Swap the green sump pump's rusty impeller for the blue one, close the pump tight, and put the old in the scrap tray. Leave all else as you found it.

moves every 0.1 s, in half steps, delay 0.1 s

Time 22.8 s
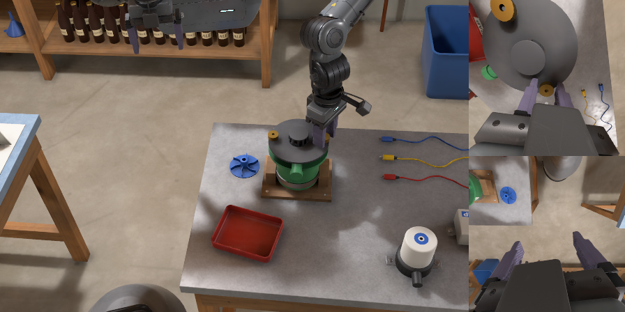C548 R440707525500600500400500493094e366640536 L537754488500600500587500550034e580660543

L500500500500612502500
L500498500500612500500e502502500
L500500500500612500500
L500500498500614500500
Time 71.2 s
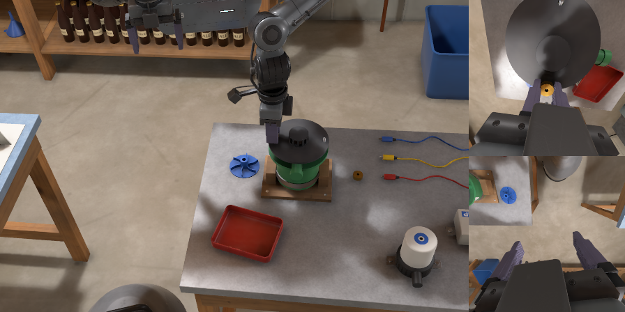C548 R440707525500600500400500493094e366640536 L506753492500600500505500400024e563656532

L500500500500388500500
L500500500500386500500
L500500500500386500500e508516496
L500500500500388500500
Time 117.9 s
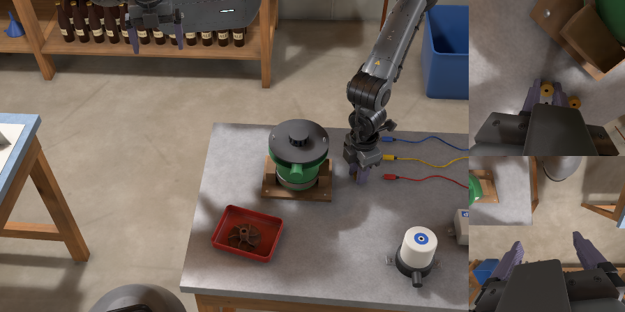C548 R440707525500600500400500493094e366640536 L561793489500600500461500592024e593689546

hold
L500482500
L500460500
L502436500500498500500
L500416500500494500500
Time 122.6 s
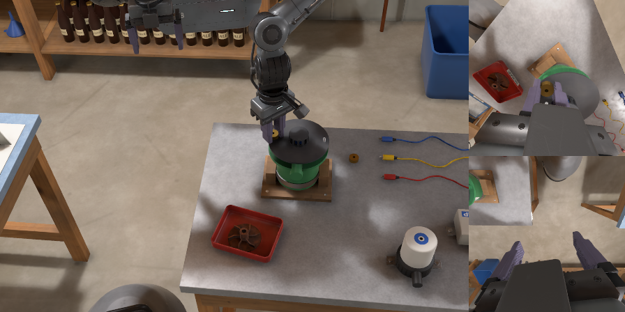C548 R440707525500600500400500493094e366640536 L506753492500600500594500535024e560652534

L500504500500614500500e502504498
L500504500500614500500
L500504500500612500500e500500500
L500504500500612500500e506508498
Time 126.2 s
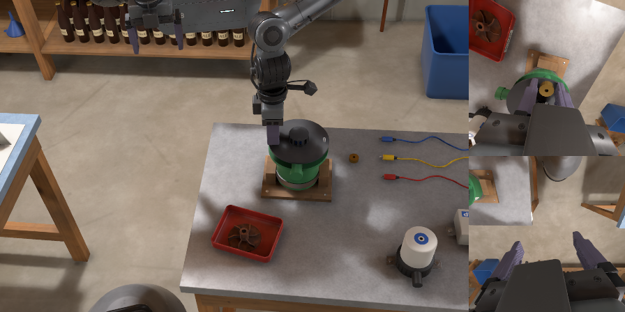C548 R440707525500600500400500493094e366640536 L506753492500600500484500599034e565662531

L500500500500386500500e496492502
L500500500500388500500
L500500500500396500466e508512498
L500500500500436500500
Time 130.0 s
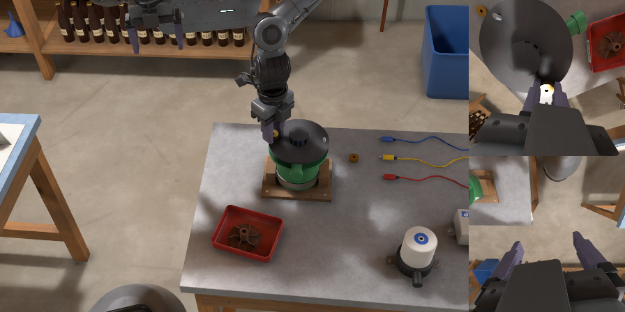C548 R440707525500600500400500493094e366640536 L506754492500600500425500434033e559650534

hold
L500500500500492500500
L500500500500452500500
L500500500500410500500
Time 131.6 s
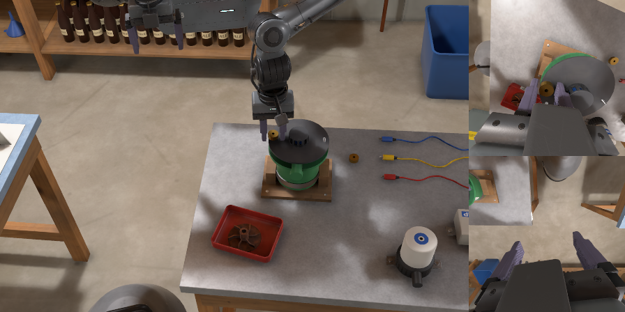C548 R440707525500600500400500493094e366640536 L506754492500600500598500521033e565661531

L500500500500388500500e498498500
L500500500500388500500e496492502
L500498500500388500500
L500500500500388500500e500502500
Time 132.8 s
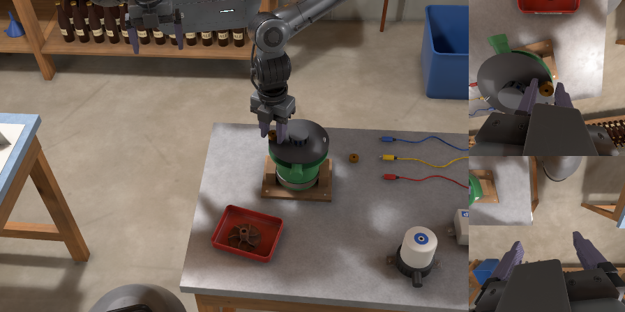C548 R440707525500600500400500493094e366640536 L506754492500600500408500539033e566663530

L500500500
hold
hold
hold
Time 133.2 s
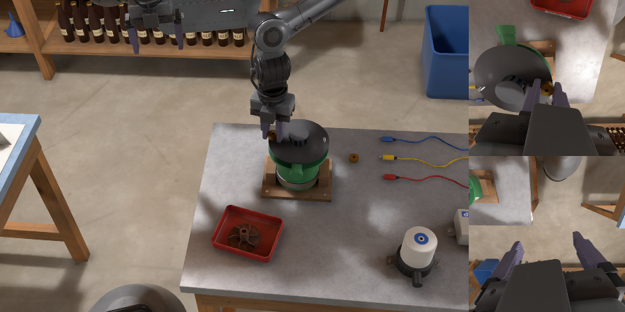C548 R440707525500600500400500493094e366640536 L506754492500600500406500535024e566663530

hold
L500500500500548500500
L500500500500596500500
L500500500500610500500e492480506
L500500500500612500500
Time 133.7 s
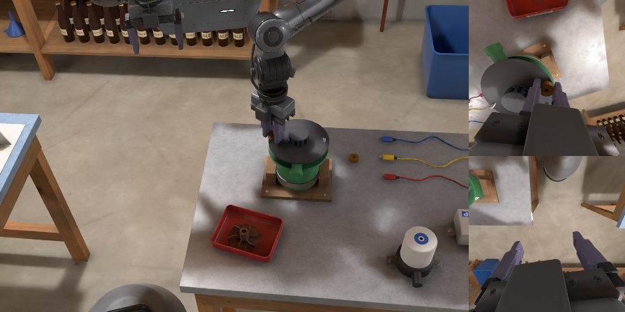C548 R440707525500600500400500493094e366640536 L506754492500600500441500580024e565660531

L500500500500614500500e490480507
L500500500500614500500
L500500500500612500500e488480507
L500500500500612500500
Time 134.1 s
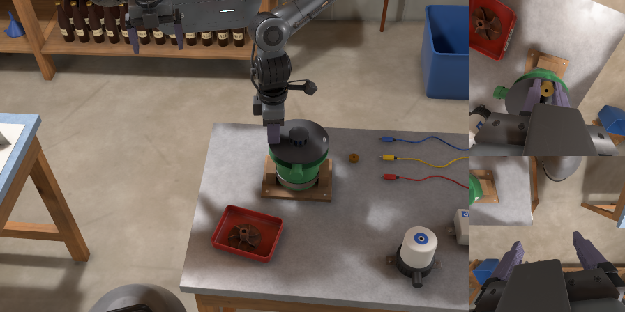C548 R440707525500600500400500493094e366640536 L506754492500600500534500594024e563656532

L500500500500612500500
L500500500500612500500e484478507
L500500500500614500500
L500500502500614500500e496494502
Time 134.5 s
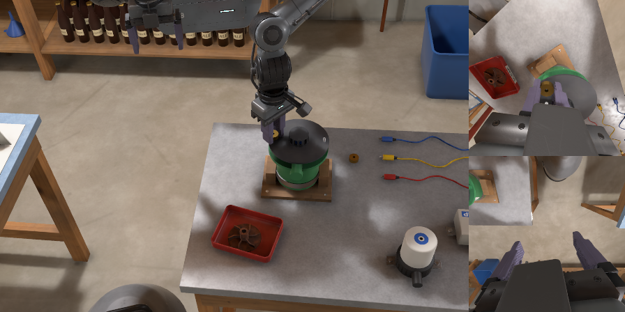C548 R440707525500600500400500493094e366640536 L506754492500600500589500545024e560652534

L500500502500612500500
L500500502500612500500e496496500
L500500502500612500500e502504498
L500500502500612500500
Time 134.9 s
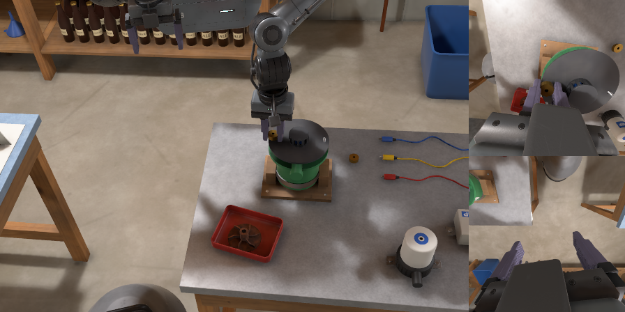C548 R440707524500600500400500493094e366640536 L506754492500600500587500451024e560652534

L500500502500612500500e502502500
L500500500500612500500
L500500500500614500500e502500500
L502500500500614500500e506506500
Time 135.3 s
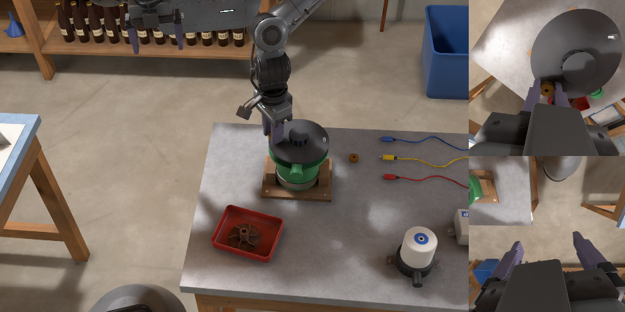C548 R440707525500600500400500493094e366640536 L506754492500600500529500404024e560652534

L502500500500612500500
L502500500500612500500e502500500
L502500500500612500500
L502500500500604500510
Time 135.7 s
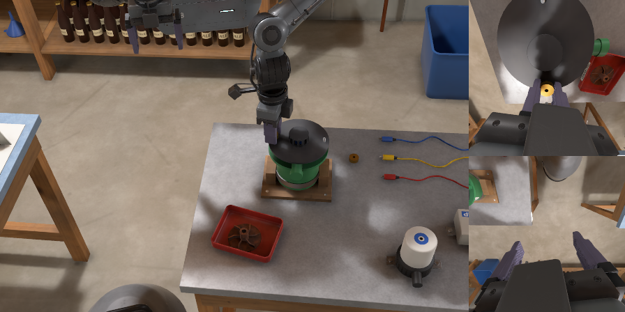C548 R440707525500600500400500493094e366640536 L506754492500600500446500416024e560651534

L502500500500564500509
L502500500500522500500
L500498500
L498498500500492500500
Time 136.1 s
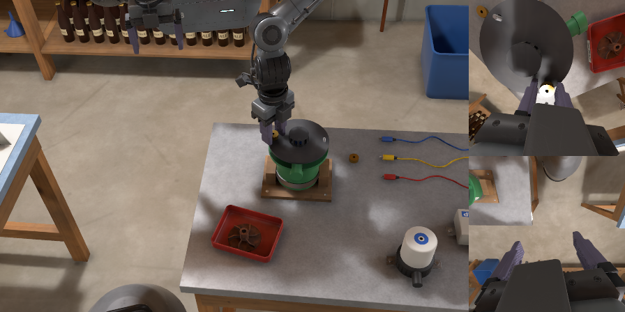C548 R440707525500600500400500493094e366640536 L506754492500600500424500435033e559650534

L500500500500452500500
L500500500500408500500
L500500500500390500500
L500500500498388500500
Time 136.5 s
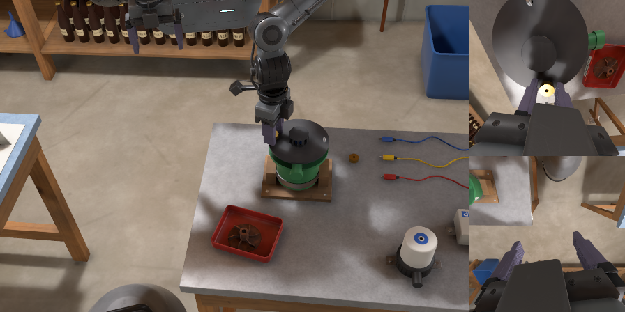C548 R440707525500600500400500493094e366640536 L506754492500600500473500404033e561654533

L500500500498388500500
L500500500500388500500e508516494
L500500498500388500500
L500502500500386500500
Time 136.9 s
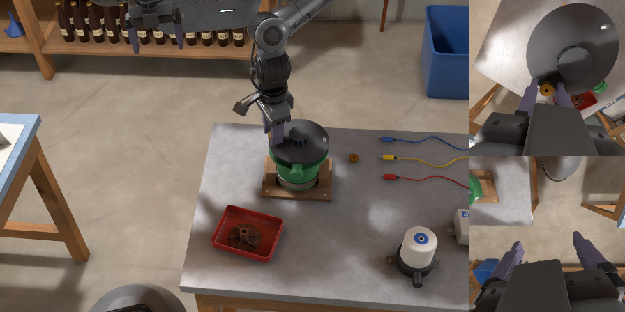C548 R440707525500600500400500493094e366640536 L506754492500600500556500417033e564658532

L500502500500386500500e508518496
L500500500500388500500
L500498500500388500500
L500500500500388500500e498498500
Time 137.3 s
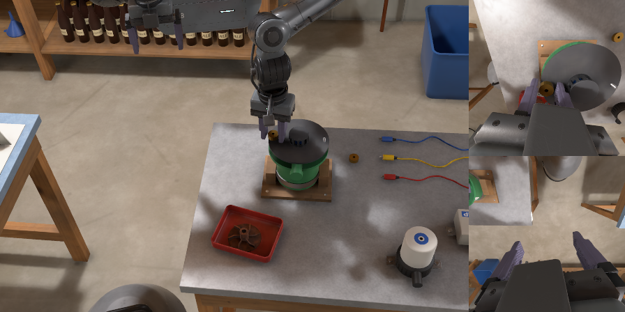C548 R440707525500600500400500493094e366640536 L506754492500600500599500489033e566663530

L500502500500388500500e496490502
L500500500500388500500
L500500502500388500500e500500500
L500500500500388500500e496492502
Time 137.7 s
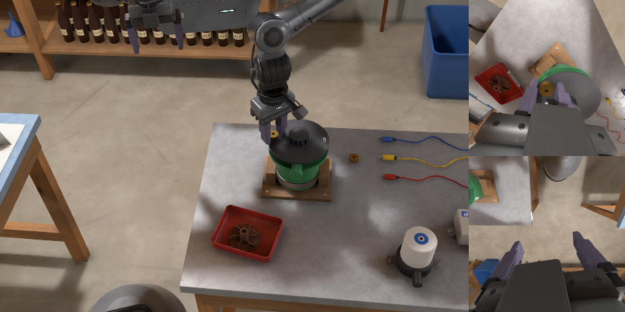C548 R440707525500600500400500493094e366640536 L506754492500600500573500569033e565662531

L500500500500388500500
L500500500500386500500e500502500
L500500500500386500500e496492502
L500500500500388500500
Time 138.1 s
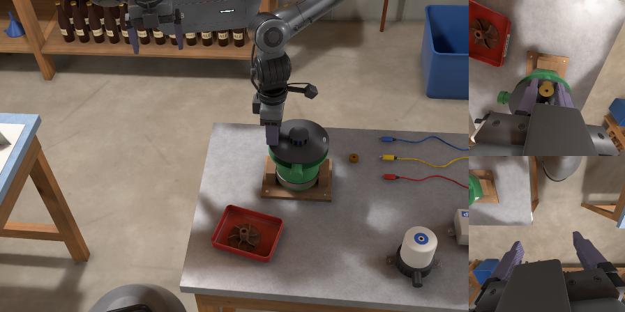C548 R440707525500600500400500493094e366640536 L506754492500600500494500600033e565661531

L500500500500388500500e498498500
L500500500500388500500e496492502
L500498500500388500500
L500500500500396500466e506514496
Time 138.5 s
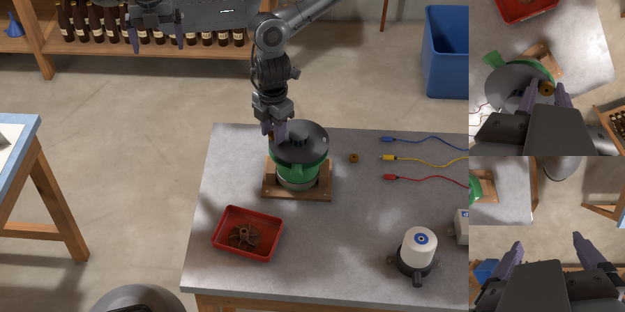C548 R440707525500600500400500493094e366640536 L506754492500600500420500561033e565662530

L500500500500434500500
L500500500
hold
hold
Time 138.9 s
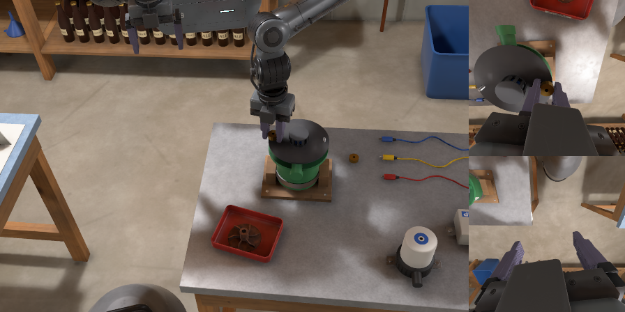C548 R440707525500600500400500493094e366640536 L506754492500600500406500535024e566663530

hold
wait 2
L500500500500548500500
L500502500500596500500e494484504
L500502500500610500500
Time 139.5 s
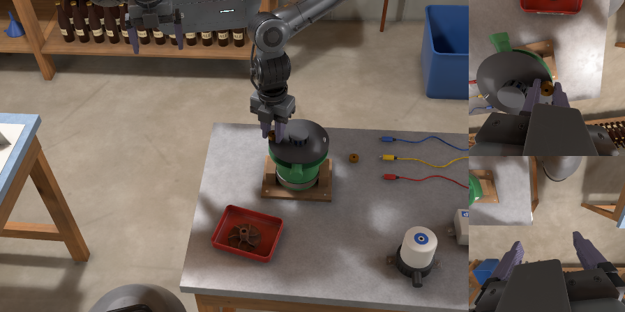C548 R440707525500600500400500493094e366640536 L506754492500600500425500566024e565662531

L500502500500612500500e492482506
L500502500500614500500
L500500500500612500500e490480507
L500500500500612500500
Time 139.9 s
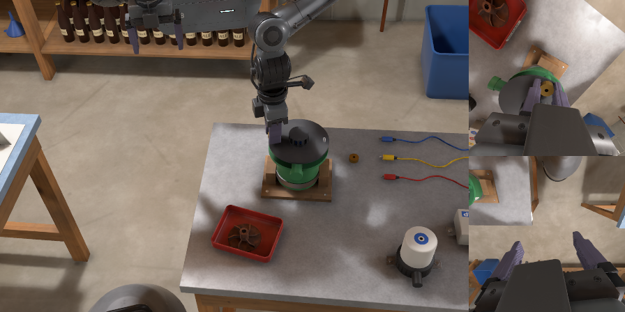C548 R440707525500600500400500493094e366640536 L506754492500600500502500600024e564657532

L500500500500612500500
L500500500500614500500e486480507
L500502500500614500500
L500500500500612500500
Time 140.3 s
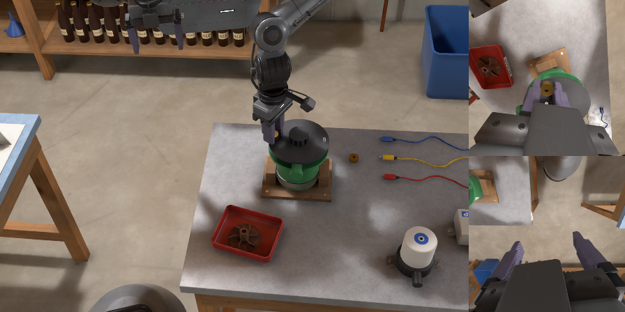C548 R440707525500600500400500493094e366640536 L506754492500600500584500554024e561653533

L500500500500612500500
L500500500500612500500e496494500
L500500500500612500500
L500500500500612500500e502504498
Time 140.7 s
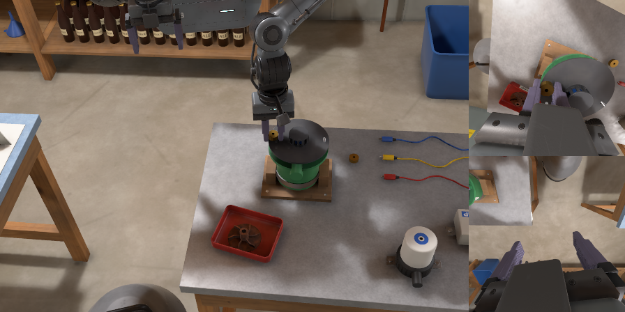C548 R440707525500600500400500493094e366640536 L506754492500600500598500482024e560651534

L500500500500612500500
L500500500500612500500e502504500
L500500500500614500500
L500500500500614500500e496494502
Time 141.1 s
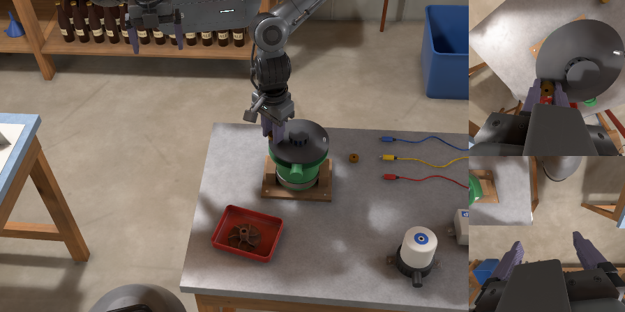C548 R440707525500600500400500493094e366640536 L506754492500600500550500413024e560652534

L500500500500612500500e504504498
L500500500500612500500
L500500500500612500500e500500500
L500500500500614500500
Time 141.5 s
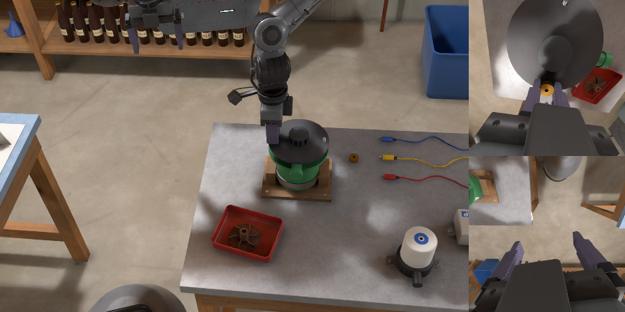C548 R440707525500600500400500493094e366640536 L506754492500600500466500406024e560652534

L500500500500606500510
L500500500500564500509
L500500500500522500500
hold
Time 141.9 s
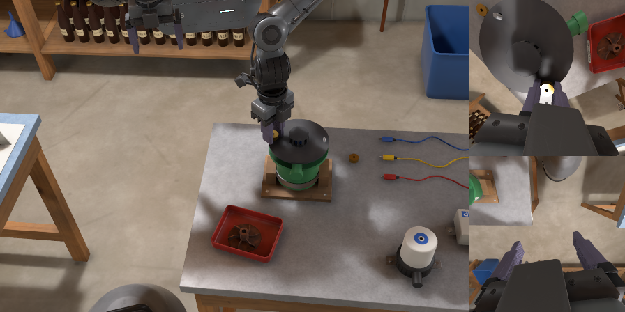C548 R440707525500600500400500493094e366640536 L506754492500600500424500435027e559650534

hold
hold
L500500500500492500500
L500500500500452500500
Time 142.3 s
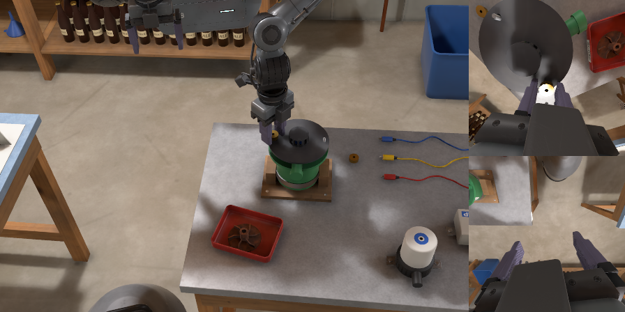C548 R440707525500600500400500493094e366640536 L506754492500600500426500433033e559650534

L500500500500408500500
L502502500500390500500
L500500500500388500500
L500500500500388500500
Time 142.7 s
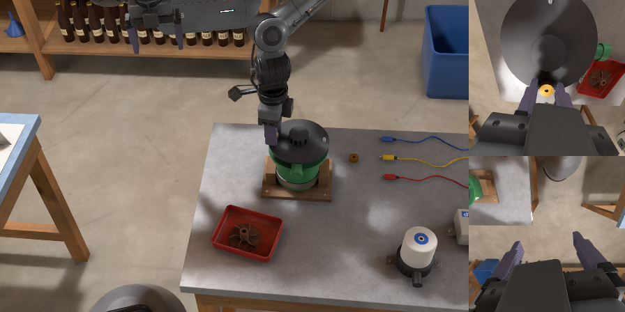C548 R440707525500600500400500493094e366640536 L506754492500600500494500400033e562655533

L500500500500388500500
L500500500500388500500e508514496
L500500500500386500500
L500500500500386498500
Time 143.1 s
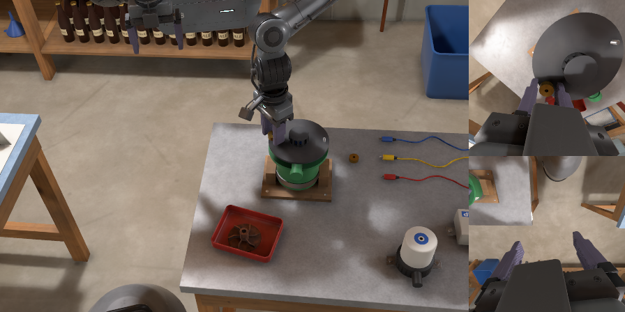C548 R440707525500600500400500493094e366640536 L506754492500600500573500431033e564659531

L500502500500388498500
L500500500500388500500e506514496
L500500500500388500500e500494502
L500500500500388500500e498494502
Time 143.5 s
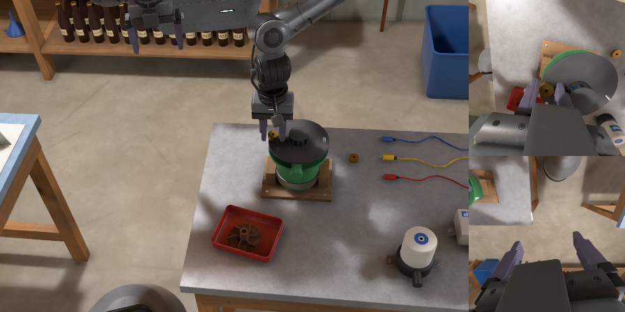C548 R440707525500600500400500493094e366640536 L506754492500600500599500511033e565662530

L500500500500388500500
L500500500500388500500e500498502
L500500500500388500500e496492502
L500500500500388498500
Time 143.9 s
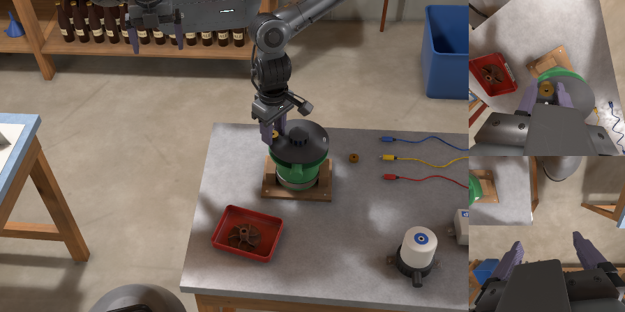C548 R440707525500600500400500493094e366640536 L506754492500600500556500583033e565662531

L500500500500386500500e498498500
L500500500500386500500e498492504
L500500500500388500500
L498500500500388500500e500500500
